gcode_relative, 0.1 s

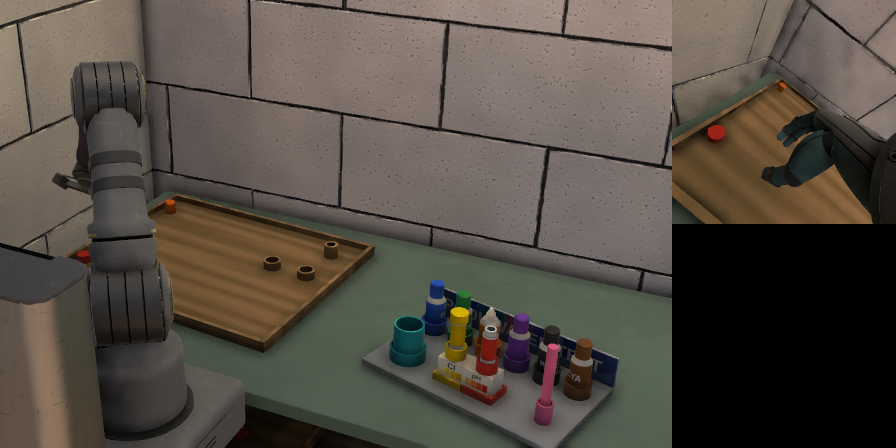R 453 314 945, 0 22 -98, 100 -3 -1, 40, tips 13 13 104, 20 65 105, 5 66 105. Base. Camera -744 -634 1692, 82 36 -44, 41 -91 2

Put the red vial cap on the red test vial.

G91 G1 X1.9 Y18.2 Z-10.1 A0.4 B0.0 C-0.6 S40.0
